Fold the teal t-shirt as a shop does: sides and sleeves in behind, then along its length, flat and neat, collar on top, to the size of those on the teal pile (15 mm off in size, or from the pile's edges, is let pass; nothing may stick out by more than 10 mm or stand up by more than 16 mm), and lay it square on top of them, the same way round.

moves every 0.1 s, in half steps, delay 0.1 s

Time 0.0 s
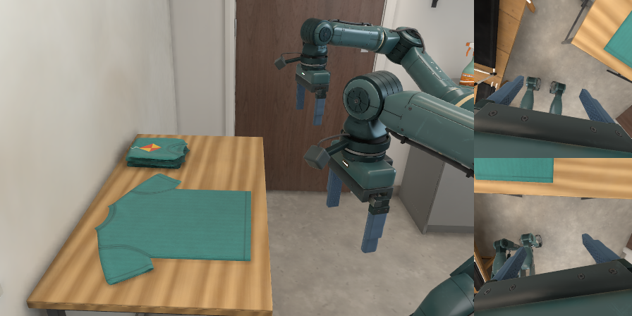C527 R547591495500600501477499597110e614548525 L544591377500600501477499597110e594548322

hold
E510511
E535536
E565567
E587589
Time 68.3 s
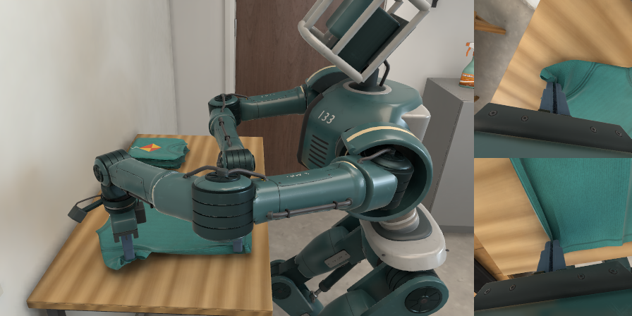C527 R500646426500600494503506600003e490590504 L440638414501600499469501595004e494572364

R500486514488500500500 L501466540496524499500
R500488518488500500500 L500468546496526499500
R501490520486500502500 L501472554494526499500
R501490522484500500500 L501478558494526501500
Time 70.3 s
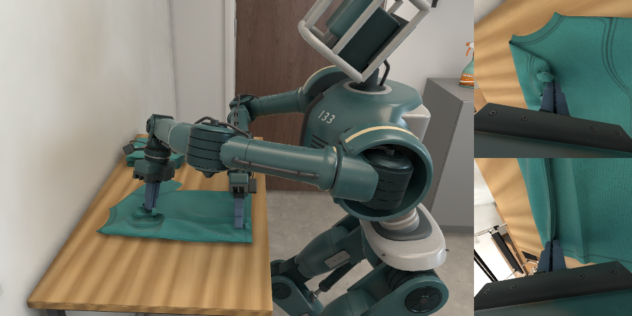C527 R501646443499577436503564577003e506607554 L441644461482594471551534579002e487575414

R500506500492500501500 L500514502497508504500
hold
L500500498
hold
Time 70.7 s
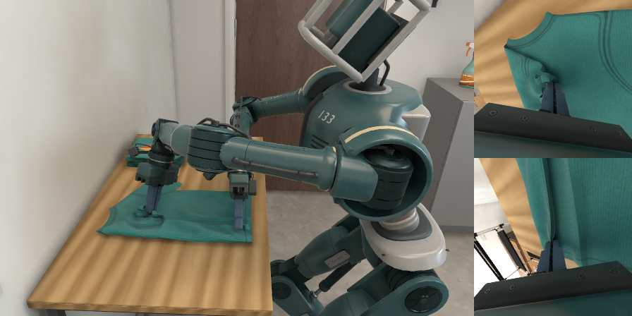C527 R501646443498574433502567574003e508608555 L441645461479593470553536577002e487575414

hold
L500500502498500498510
L503502506
L507504509498500500514
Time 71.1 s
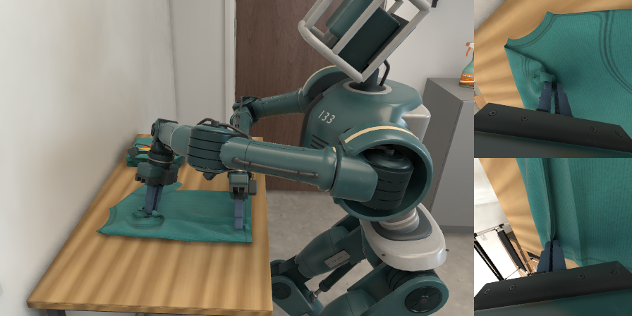C527 R501646443498575433502567574003e508608555 L441646462480593469553537576012e487576415

L507500509505500495500
L507496509515500490507e496494486
L507488511522500485500
L508482513524498485500
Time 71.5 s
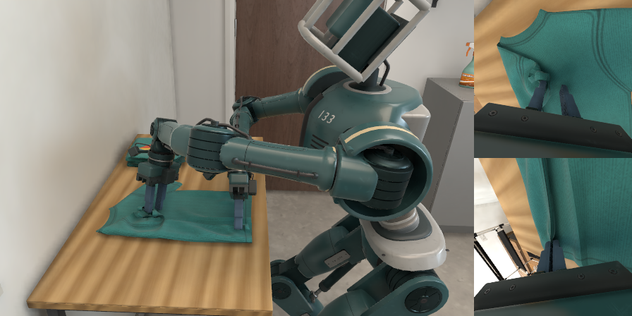C527 R501646443498575433502567574003e508608555 L443645464485596478555527579028e486575412

L501476508524494483500
L490470499524490485500
L474468483522488485500
L464470472519488488500
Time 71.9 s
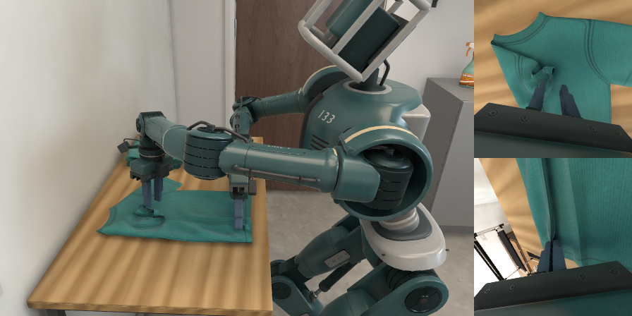C527 R501646443498575433502567574003e508608555 L441639464497600494552507585028e485575406

L473482477513490492500
hold
L500500500500500500500
hold
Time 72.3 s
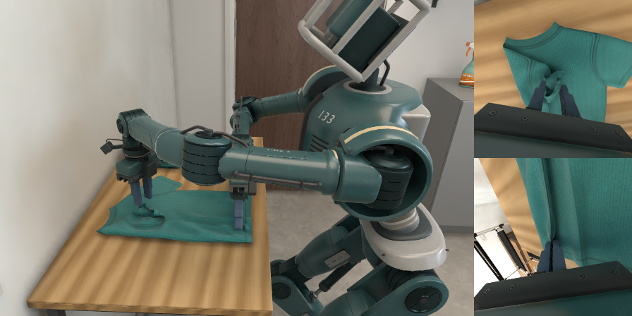C527 R501646443498575433502567574003e508608555 L438636461501600500548500588028e485575404

hold
L498500498506498497500
L495500495511494494500
L495502491515492494500
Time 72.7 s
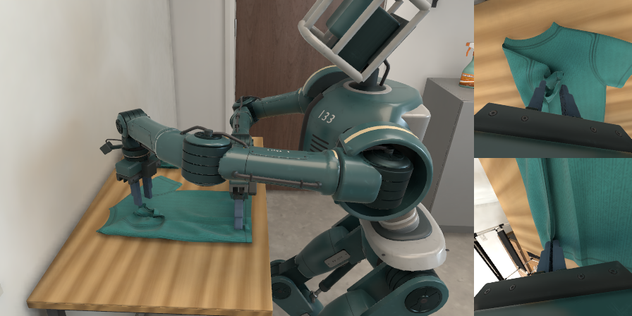C527 R501646443498575433502567574003e508608555 L437636460502600503547496588028e485576402

L495504491519492493500
L495504491523492491500
L493504489523490489500
L491504489525488491500
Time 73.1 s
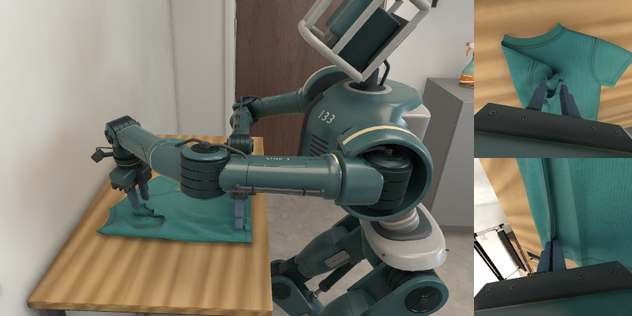C527 R501646443498575433502567574003e508608555 L436637458507598519541480589028e485579395

L493504489525488491500
L492502487525490491500
L493502489525490489497
L491502489523490491500
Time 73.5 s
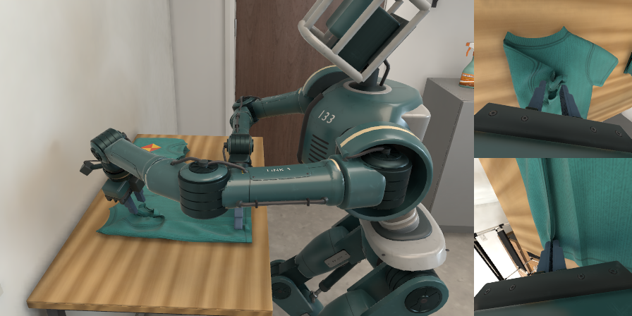C527 R501646443498575433502567574003e508608555 L434638456512592537532461587028e486584388

L493502491521492491500
L493500493517494492500
L495502493513494494500
L497500494508496497500
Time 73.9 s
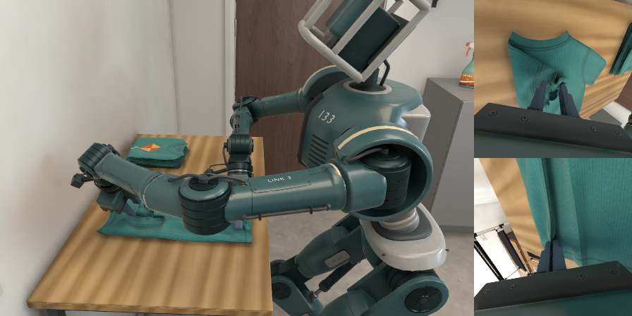C527 R501646443498575433502567574003e508608555 L433638454514586549525449582025e486588384

L500502498
hold
hold
L498500500494502503506
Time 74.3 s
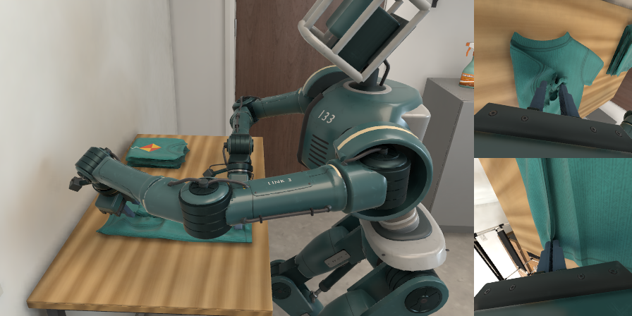C527 R501646443498575433502567574003e508608555 L433638453515585550524448582025e486588384

L496500502489504506512
L495502505485506506500
L495502505483508506509
L495502505481510509500
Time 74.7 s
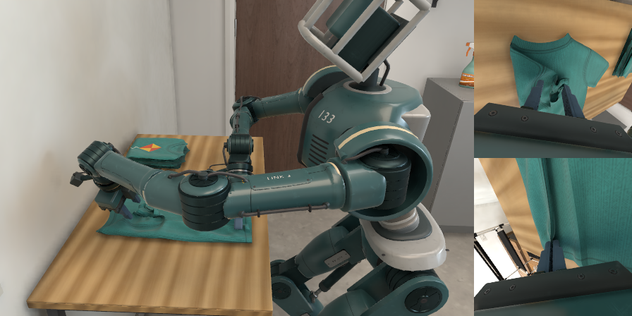C527 R501646443498575433502567575003e508608555 L432638454513590541529457585046e486586389

L495502505477510509509
L495502505475510509500
L495500505475510509510
L495502505475510509500
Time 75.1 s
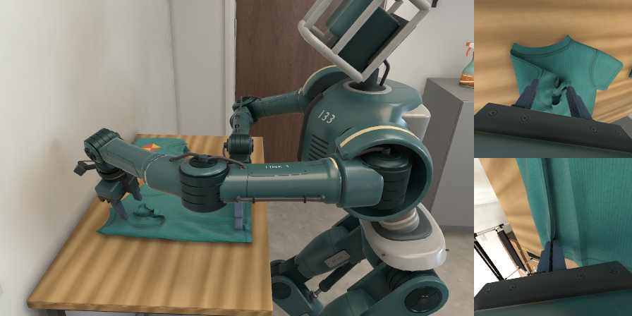C527 R501646443498575433502567574003e508608555 L431639455510596524538474589064e485582397

L495502507475512511500
L499504508475510511500
L501508510477508511500
L503510508481508510500
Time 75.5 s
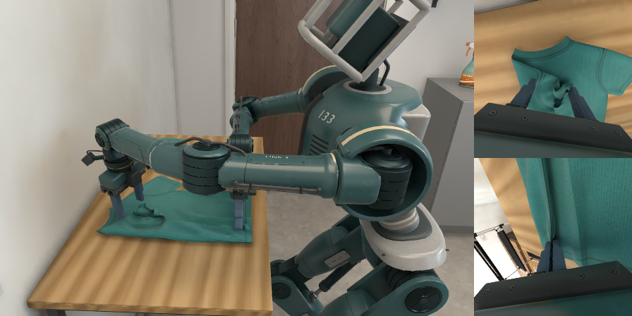C527 R501646443498575433502567574003e508608555 L430640457503600507545493589065e485580405

L502512504485506508500
L502514502491504505500
L500518502
L500520500
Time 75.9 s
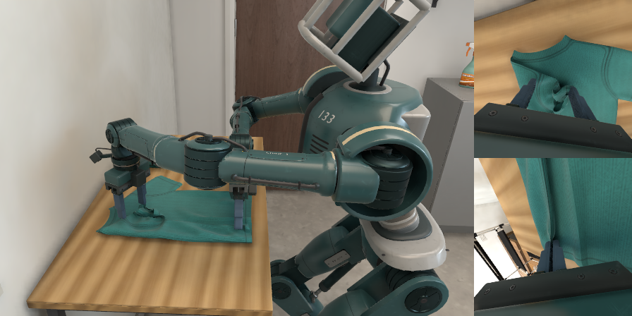C527 R501646443498575433502567574003e508608555 L431643458499600499548501588065e485580407

L500518500
L500516500
L500516500
hold
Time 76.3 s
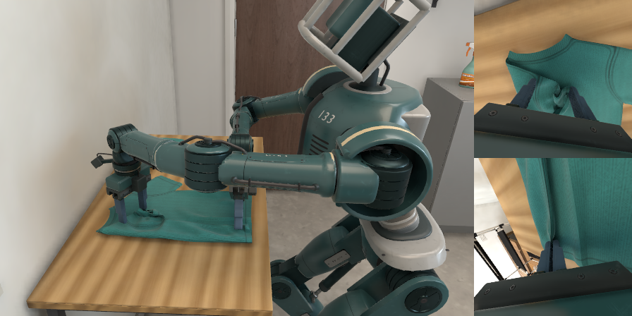C527 R501646443498575433502567574003e508608555 L431646458499600499548501588065e485582408

L500504500
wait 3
L500502500
L500504500
L500506500
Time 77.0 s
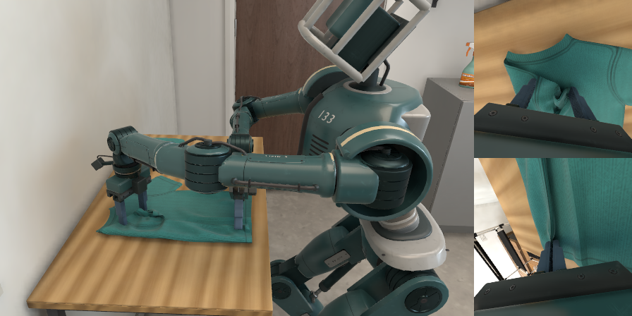C527 R501646443498575433502567574003e508608555 L431647458499600499548501588065e485582408

hold
L500504500
L500504500
L500506500
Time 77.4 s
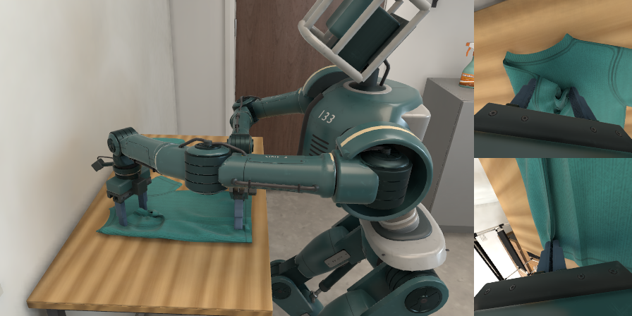C527 R501646443498575433502567574003e508608555 L430648458499600499548501588065e485583408

L500504498500500500505
L499504496
L497504494500500500510
L497504494
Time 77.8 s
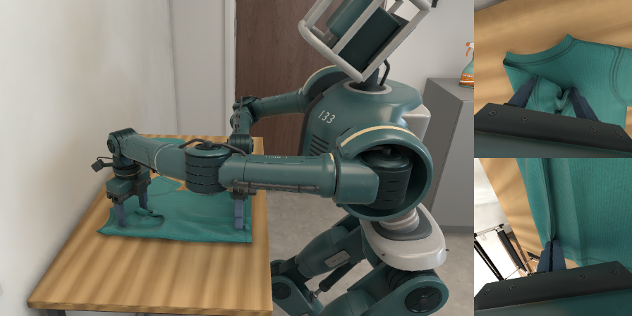C527 R501646443498575433502567574003e508608555 L430648457499600499548501588076e485583407

L497504492500500500506
L495502493
L495502493498500500506
L497504492
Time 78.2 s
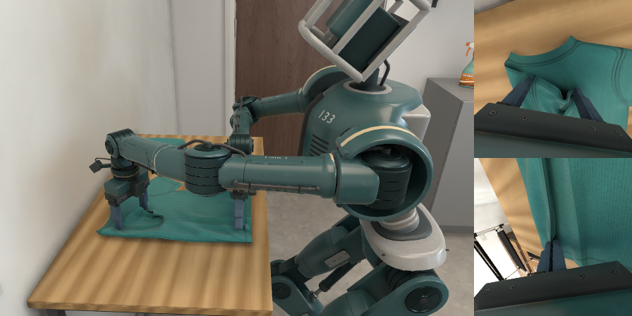C527 R501646443498575433502567574003e508608555 L429648456499600499548501588087e485583407

L497504492498500500507
L495504493
L497504494500500500506
L497504492
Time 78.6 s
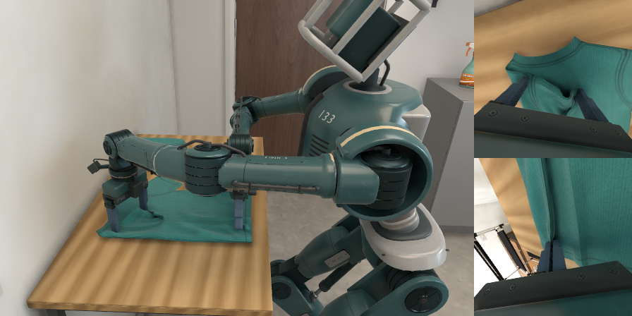C527 R501646443498575433502567574003e508608555 L429648454500600499548501588100e485583406

L497504494
L498504496
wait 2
L500498498
L500494498496500501500
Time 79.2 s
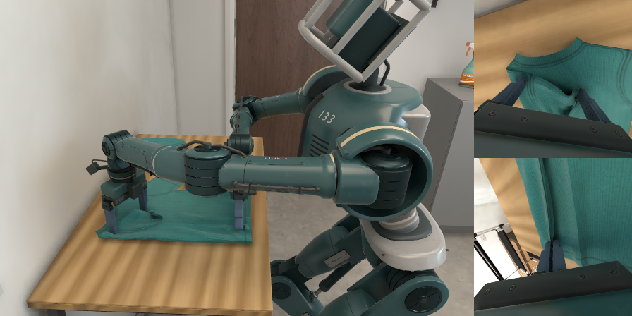C527 R501646443498575433502567574003e508608555 L428648454500600500548500588100e485583406

L500484498
L500474500
L500466500
L500468500500500500490
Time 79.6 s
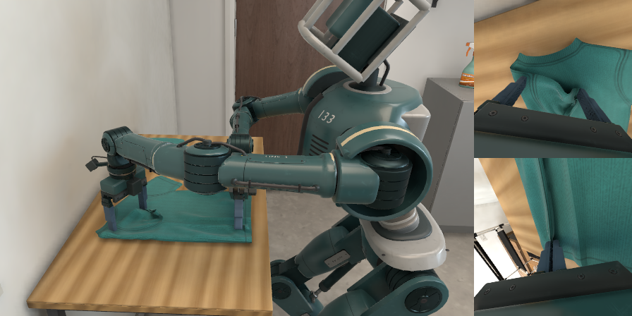C527 R501646443498575433502567574003e508608555 L428644453499600498548502588100e485580406

L504474498
L509484495500502500482
L513488494500504500500
L515490494502504500480
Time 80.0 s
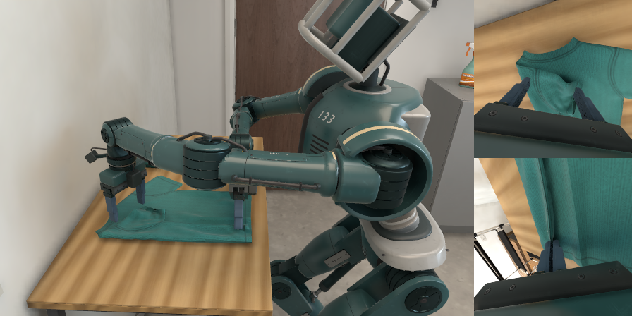C527 R501646443498575433502567574003e508608555 L430639453499600498549502587077e485578403

L517490494502504500500
L519490491502504498477
L519494493500504498500
L521496493500506500479
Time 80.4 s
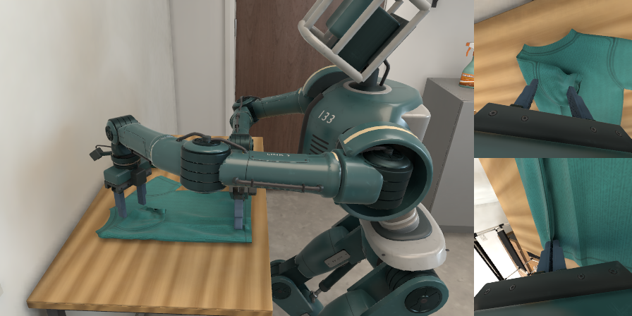C527 R501646443498574433502567574003e508608555 L433637452500600499552501586048e485576397

L521500491500506500500
L521500491500506500484
L519502493500506498500
L517502494500506498489
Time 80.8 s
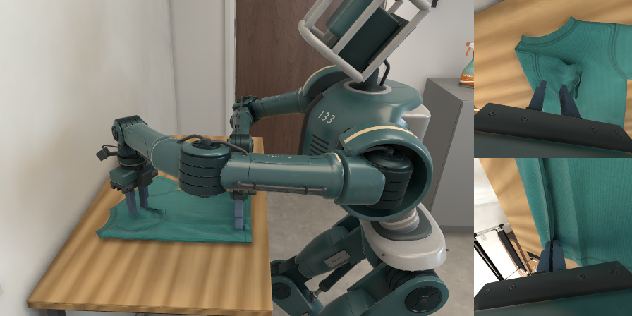C527 R501646443498575433502567574003e508608555 L438637450499600499555501583020e485575393

L515502494500506500500
L513502494
L508500497500502500500
hold
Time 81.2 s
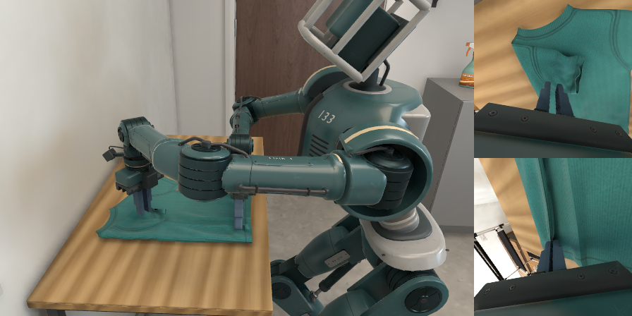C527 R501646443498575433502567574003e508608555 L441637449499600499558501581012e486575390

hold
hold
L507506509502500500500
L514512516502500498500
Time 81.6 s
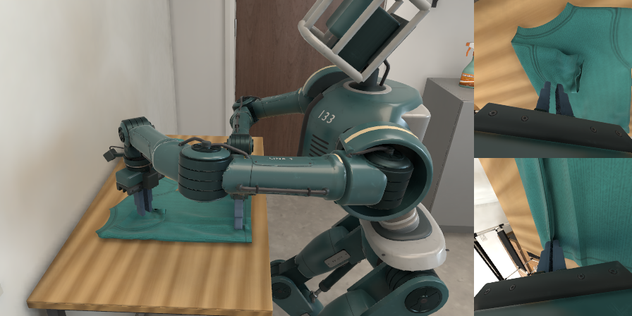C527 R501646443498575433502567574003e508608555 L441638450500600500558501581012e485575390

L517518520504502498500
L516520518
L516526516502500498500
L514528514
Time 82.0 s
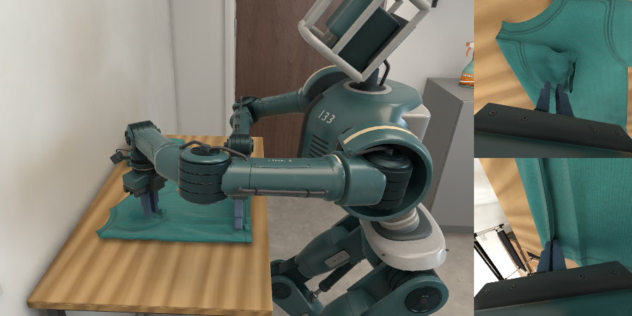C527 R501646443498575433502567574003e508608555 L445642453501600501559498581012e485577391

L511528509
L509524505
L504516501
L500506502
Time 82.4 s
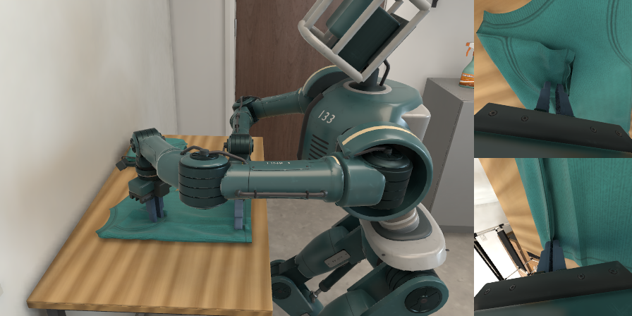C527 R501646443498575433502567574003e508608555 L446647455502600501559498581012e485580392

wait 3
L500500500
L500502500
L500504500
L500504500
